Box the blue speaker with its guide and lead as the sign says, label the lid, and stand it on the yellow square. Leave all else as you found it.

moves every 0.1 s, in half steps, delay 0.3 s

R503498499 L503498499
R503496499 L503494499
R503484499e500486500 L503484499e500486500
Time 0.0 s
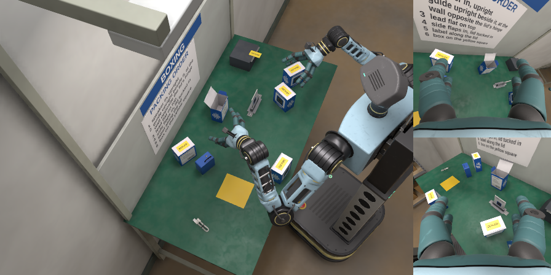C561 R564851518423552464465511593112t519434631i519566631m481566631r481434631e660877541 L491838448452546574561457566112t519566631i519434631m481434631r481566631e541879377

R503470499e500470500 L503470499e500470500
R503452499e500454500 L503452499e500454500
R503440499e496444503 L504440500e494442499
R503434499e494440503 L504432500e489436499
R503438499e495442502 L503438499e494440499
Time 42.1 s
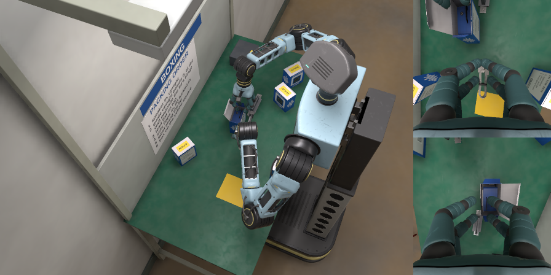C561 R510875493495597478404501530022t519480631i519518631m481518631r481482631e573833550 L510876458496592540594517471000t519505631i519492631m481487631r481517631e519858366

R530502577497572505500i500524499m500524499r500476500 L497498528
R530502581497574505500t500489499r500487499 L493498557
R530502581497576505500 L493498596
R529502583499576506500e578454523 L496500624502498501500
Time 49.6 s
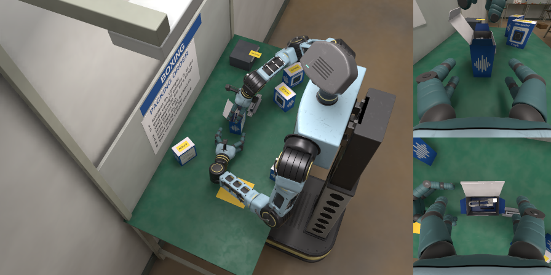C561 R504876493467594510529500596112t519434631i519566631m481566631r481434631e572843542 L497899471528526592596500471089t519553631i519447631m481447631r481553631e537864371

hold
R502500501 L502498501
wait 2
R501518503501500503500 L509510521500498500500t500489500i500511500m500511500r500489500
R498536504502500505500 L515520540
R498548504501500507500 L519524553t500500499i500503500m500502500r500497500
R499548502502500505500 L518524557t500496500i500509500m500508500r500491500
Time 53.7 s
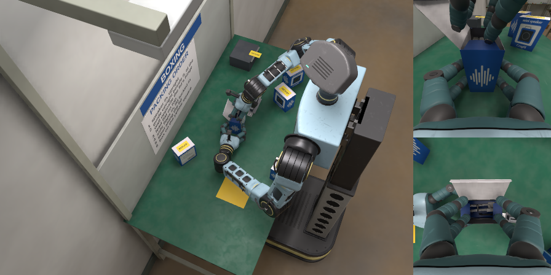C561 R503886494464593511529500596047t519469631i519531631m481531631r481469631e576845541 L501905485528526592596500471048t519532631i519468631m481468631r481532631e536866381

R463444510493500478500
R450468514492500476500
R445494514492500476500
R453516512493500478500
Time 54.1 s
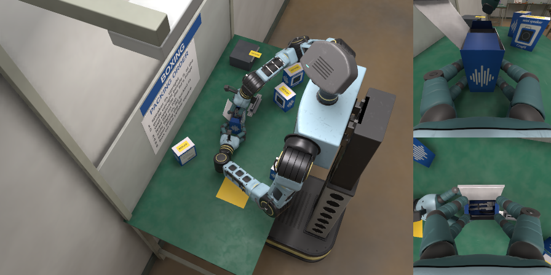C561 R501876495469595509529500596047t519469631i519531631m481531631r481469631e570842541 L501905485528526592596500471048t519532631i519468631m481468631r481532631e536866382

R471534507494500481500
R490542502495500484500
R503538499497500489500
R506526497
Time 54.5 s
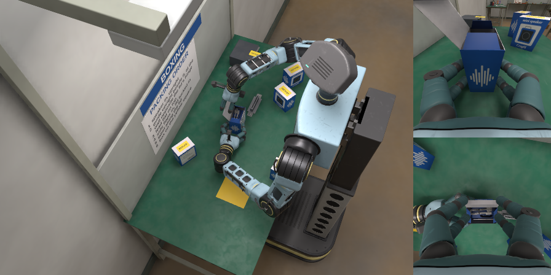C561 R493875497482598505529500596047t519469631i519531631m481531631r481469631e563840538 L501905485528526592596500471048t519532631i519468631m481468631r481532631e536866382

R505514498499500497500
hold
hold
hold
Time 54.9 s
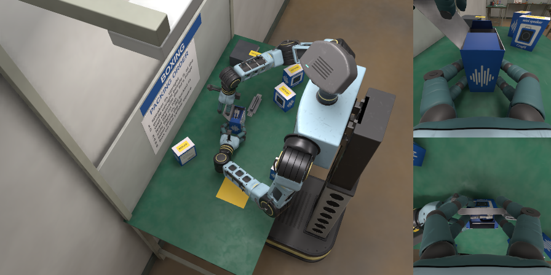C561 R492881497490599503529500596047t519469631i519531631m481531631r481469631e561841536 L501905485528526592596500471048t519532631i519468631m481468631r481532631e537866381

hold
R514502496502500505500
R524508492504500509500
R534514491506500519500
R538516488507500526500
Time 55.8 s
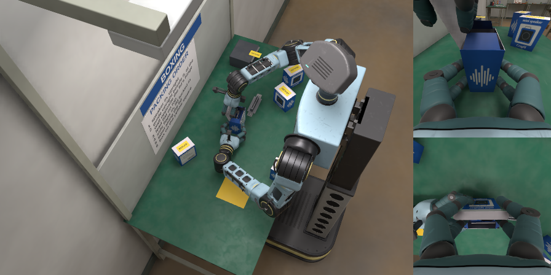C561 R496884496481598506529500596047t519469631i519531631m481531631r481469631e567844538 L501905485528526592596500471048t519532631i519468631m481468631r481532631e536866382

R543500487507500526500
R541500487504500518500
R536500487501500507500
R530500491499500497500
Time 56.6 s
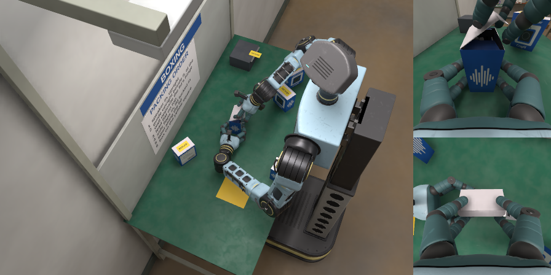C561 R509886492457590512529501596047t519469631i519531631m481531631r481469631e582846543 L501905485528526592596500471048t519532631i519468631m481468631r481532631e536866382

R487500502492500476500
R486498504494500481500
R486498504496500486500
R487498502496500491500
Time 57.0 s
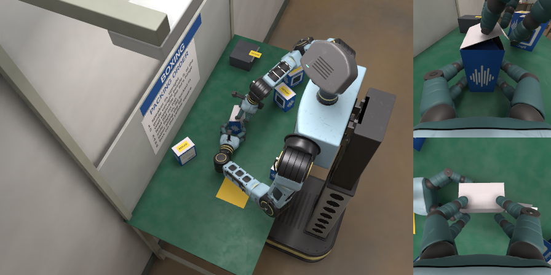C561 R510887492470595509529500596047t519469631i519531631m481531631r481469631e579846541 L501905485528526592596500471048t519532631i519468631m481468631r481532631e536866382

R490500502497500492500e482494500
R493502501497500492500
R496502500497500489500
R497504501496500486500
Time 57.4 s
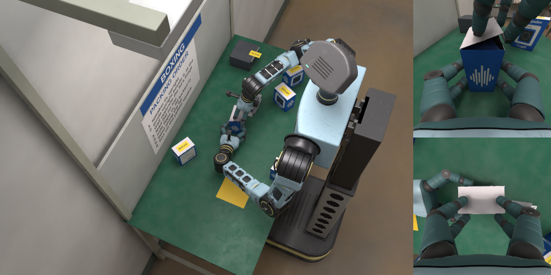C561 R508887493479598506529500596047t519469631i519531631m481531631r481469631e575846540 L501905485528526592596500471048t519532631i519468631m481468631r481532631e536866382

R497504501495500484500
R497504501495500484500
R498504499495500484500
R500504500497500485500
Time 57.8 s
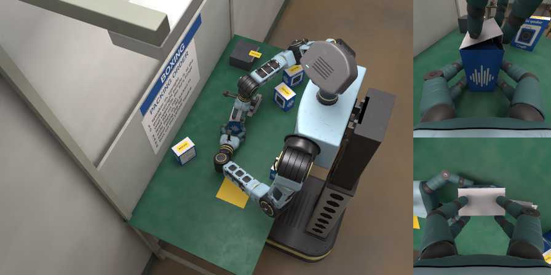C561 R507887493485599504529500596047t519469631i519531631m481531631r481469631e572845539 L501905485528526592596500471048t519532631i519468631m481468631r481532631e536866381

R503504499498500487500r500499501
R505500498
R516500495499500502500
R527500492502500510500
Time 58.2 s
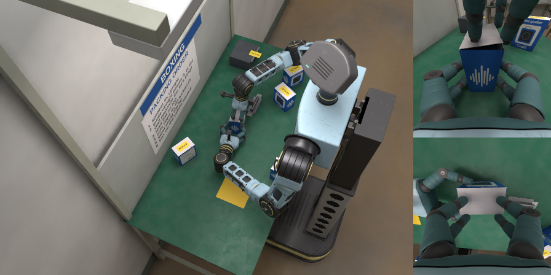C561 R506888493495600501529500596047t519469631i519531631m481531631r481469631e569845538 L501905485528526592596500471048t519532631i519467631m481468631r481532631e536866382

R534504491505500516500r500501500
R534508491507500517500r500501499
R525508491504500514500
R514508494
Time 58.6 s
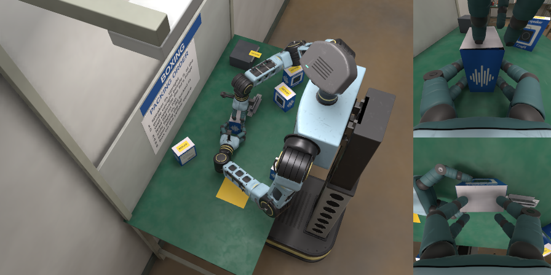C561 R508888492495600501529501596047t519469631i519531631m481531631r481468632e570845538 L501905485528526592596500471048t519532631i519468631m481468631r481532631e537866381

R506510497501500503500
R503510499
Rt500499500
Ri500500501
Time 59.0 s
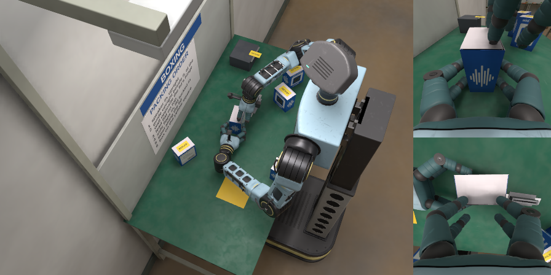C561 R512889491487599504529501596047t519469631i519531631m481531631r481469631e576846540 L501905485528526592596500471048t519532631i519468631m481468631r481532631e536866381

R503498499
R500486500
R497468501503500504500
R495454502503500511500
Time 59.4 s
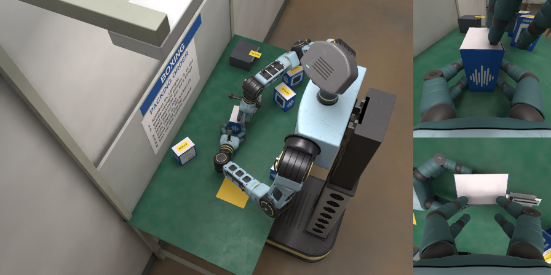C561 R512889491486599504529500596047t519469631i519531631m481531631r481469631e576846540 L501905485528526592596500471048t519532631i519468631m481468631r481532631e536866382

R495452502505500516500
R496460500503500515500e496486512
R497476501503500511500
R498488499
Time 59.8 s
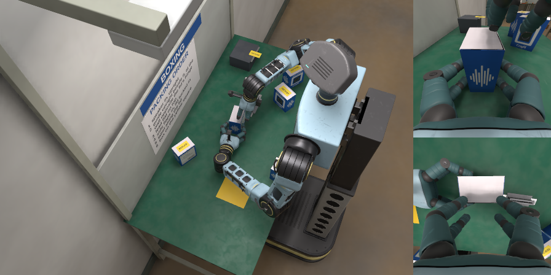C561 R511883492481598505529500596048t519468631i519532632m481531631r481469631e575845541 L501905485528526592596500471048t519532631i519468631m481468631r481532631e536866381

hold
hold
hold
hold
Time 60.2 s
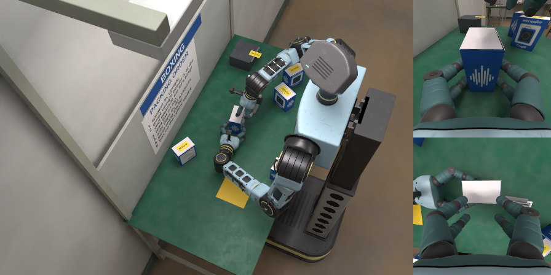C561 R511880492477597507529500596048t519468631i519532632m481531631r481469631e575844542 L501905485528526592596500471048t519532631i519468631m481468631r481532631e536866381

Re512528477
Re526554450
Re535570428
Re537572416
Re536568406
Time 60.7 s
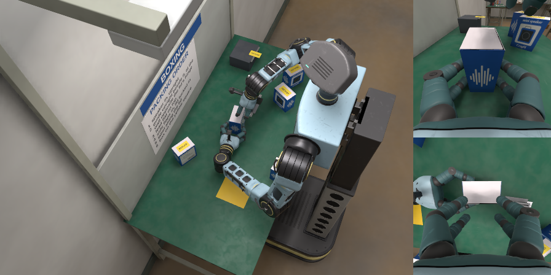C561 R511879492477597507529500596048t519468631i519532632m481531631r481469631e575845541 L501905485528526592596500471048t519532631i519468631m481468631r481532631e536866381

Rt500502500i500497500m500497500r500502500e534560400
R503502520498504508500t500511500i500494500m500490500r500510500
R502504548492506516500m500495500
R501508584484510530500t500505500i500494500m500494500r500505500
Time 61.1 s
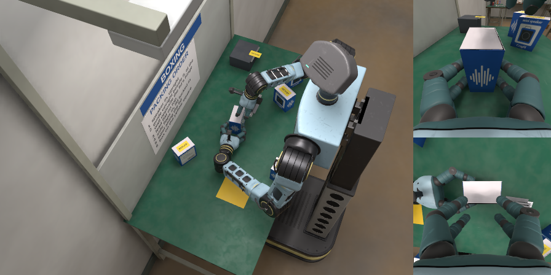C561 R510879492477597506529501596048t519468631i519532632m481531631r481469631e581857528 L501905485528526592596500471048t519532631i519468631m481468631r481532631e536866382

R501510614476512542500t500502500i500494500m500496500r500503500e629488538
R510510632471514550500t500503499i500494498m500494498r500504499e660478527
R523508641468516556500t500501500i500497500m500498500r500501500
R549506634468518557500r500501500
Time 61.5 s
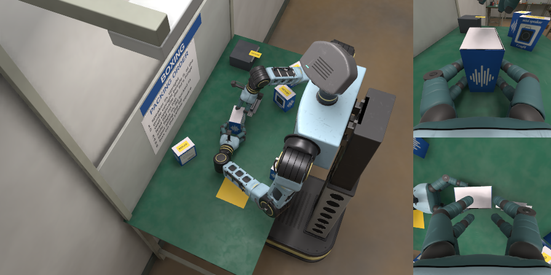C561 R510881503464593499533513594031t519478631i519524632m481523631r481477631e596860525 L501905485528526592596500471048t519532631i519468631m481468631r481532631e536866382

R576506626468518557500
R599506613467520555500
R611508608467522550500e633434432
R605510614460526538500
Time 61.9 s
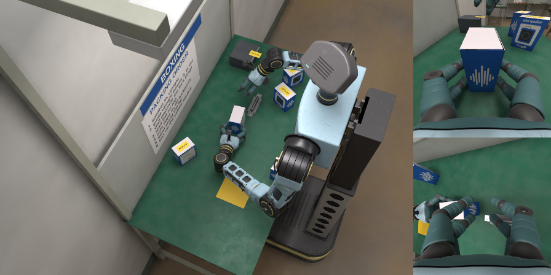C561 R516882524436576486531542585027t519479631i519521631m481521631r481479631e626853524 L501905485528526592596500471048t519532631i519468631m481468631r481532631e536866381

R591512623451526524500
R576514630441526514500
R565516634435524509500
R559522633432522505500
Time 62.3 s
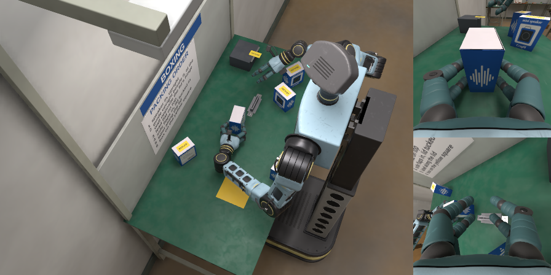C561 R531883540420557481528564571027t519479631i519521632m481521631r481479631e642845517 L501905485528526592596500471048t519532631i519468631m481468631r481532631e536866382

R556528626432520505500
R547530608441518505500
R539528586451514503500
R524520553468510501500
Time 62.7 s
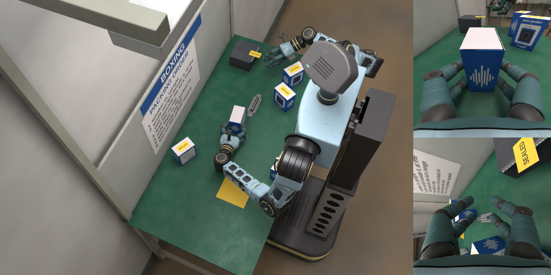C561 R542886563414544473532586539027t519479631i519521632m481521631r481479631e639846520 L501905485528526592596500471048t519532631i519468631m481468631r481532631e536866382

R512510524
hold
hold
R501500498
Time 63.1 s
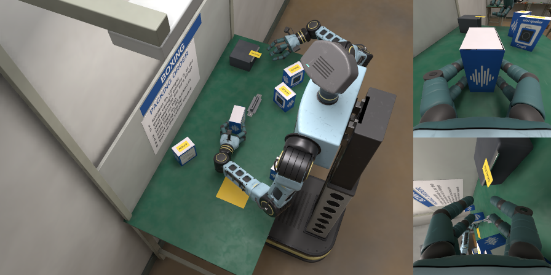C561 R549891577411534469532594512027t519479631i519521632m481521631r481479631e630848529 L501905485528526592596500471048t519532631i519468631m481468631r481532631e536866382

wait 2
R486514493t500501500i500497499m500498499r500501500
R468530488t500505499i500491498m500492498r500506499
R452540488t500502500i500498500m500498500r500502501
R446538494t500505499i500493498m500493498r500506498
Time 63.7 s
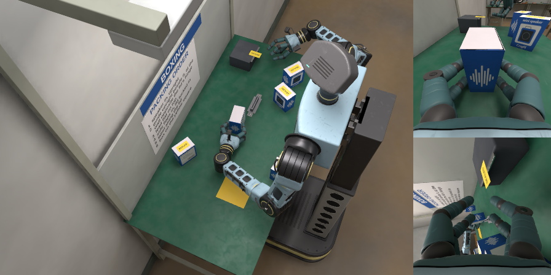C561 R549891577411534469532594511027t519479631i519521632m481521631r481479631e630848529 L501905485528526592596500471048t519532631i519468631m481468631r481532631e536866382

R448526504t500499501i500503501m500502501r500499501
R455514513
R469504511t500498500i500504501r500497501
hold
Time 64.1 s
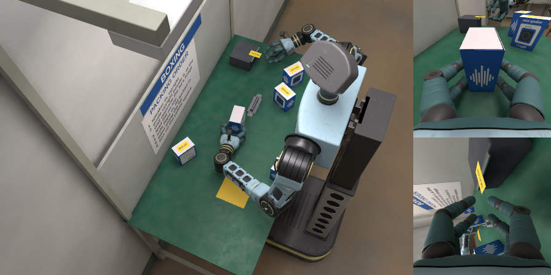C561 R542897576411534469532594511018t519482631i519516631m481517630r481483631e624851530 L501905485528526592596500471048t519532631i519468631m481468631r481532631e536866382

hold
hold
hold
hold
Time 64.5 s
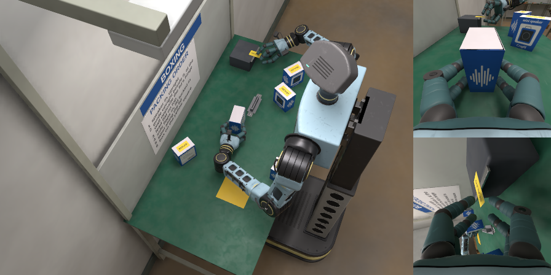C561 R536899578411534469532594511022t519481631i519519631m481519631r481481631e619851533 L501905485528526592596500471048t519532631i519468631m481468631r481532631e536866382

hold
R500498496
hold
R500498496
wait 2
Rt500504500i500495500m500495500r500505500
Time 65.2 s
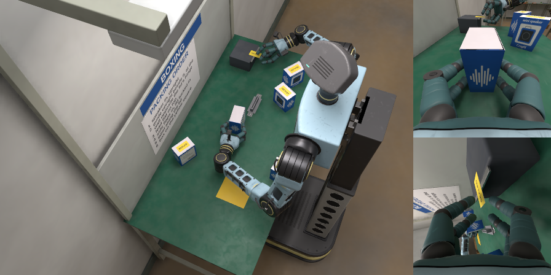C561 R536899578411534469532594511022t519481631i519519631m481519631r481481631e619852533 L501905485528526592596500471048t519532631i519468631m481468631r481532631e536866382

hold
Rt500504500i500495500m500495500r500505500
Rt500504500i500494500m500495500r500505500
Rt500504500i500495500m500495500r500505500
Rt500504500i500494500m500495500r500505500
Rt500504500i500494500m500495500r500505500
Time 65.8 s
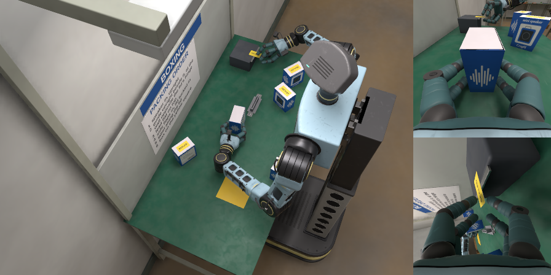C561 R536899578411534469532594511014t519485631i519515631m481514631r481485631e619852532 L501905485528526592596500471048t519532631i519468631m481468631r481532631e536866382

Rt500504501i500494500m500495500r500505500
Rt500504501m500495500r500505500
Rt500500499i500498499m500499499r500501499
Rt500504498i500493497m500494497r500506497
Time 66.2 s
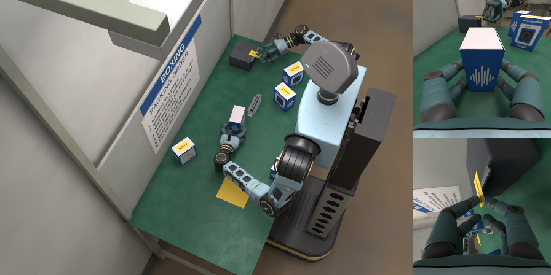C561 R536899578411534469532594511001t519490631i519507631m481508631r481492631e619852532 L501905485528526592596500471048t519532631i519468631m481468631r481532631e536866382

Rt500507496i500487493m500488494r500512494
Rt500509496i500485493m500486493r500514493
Ri500486493
Rt500509496i500486493m500486493r500514493
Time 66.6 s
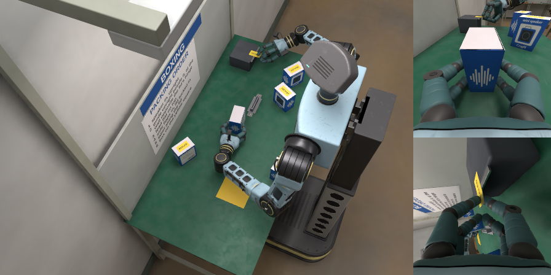C561 R536899578411534469532594511000t519491631i519506631m481507631r481493631e619852532 L501905485528526592596500471048t519532631i519468631m481468631r481532631e536866382

hold
hold
R519492490
R535486480
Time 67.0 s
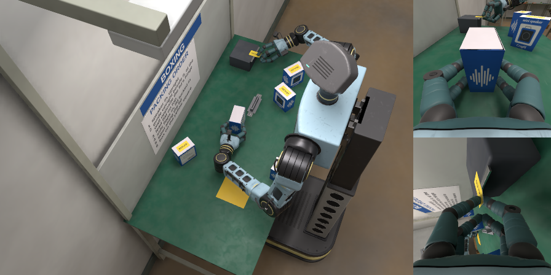C561 R535899578411534469532594511000t519492630i519504631m481505631r481494631e619852532 L501905485528526592596500471048t519532631i519468631m481468631r481532631e536866382

R545478465501494498500
R541472452500486496500
R512468430498468490500
R479464410498450483500e507470533
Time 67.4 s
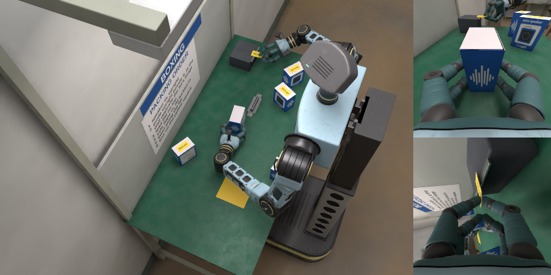C561 R539898576411534469533594511000t519492630i519504631m481505631r481494631e622851531 L501905485528526592596500471048t519532631i519468631m481468631r481532631e536866382

R454462394498436478500e482468556
R444460387499430477500
R441460385498428474500
R441458385498426474500
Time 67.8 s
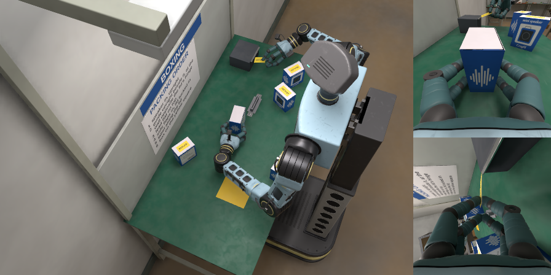C561 R539892562424541449537591519000t519492630i519504631m481505631r481494631e627847533 L501905485528526592596500471048t519532631i519468631m481468631r481532631e536866382

R441458385498426474500
R441458385500426475500
R441460385500428475500
R439460384500428475500
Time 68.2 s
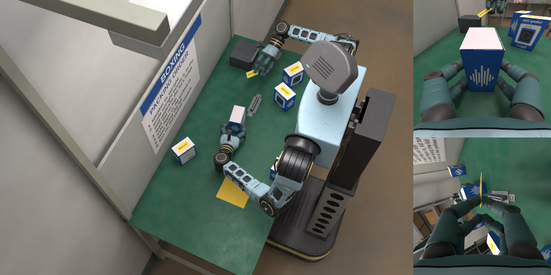C561 R530887544453548426539587532000t519492630i519504631m481505631r481494631e619844541 L501905485528526592596500471048t519532631i519468631m481468631r481532631e536866382

R435462382500426475500e335496495
R436468381500426475500e328478488
R438476382501428476500e325462476
R442486386500434478500e329454455
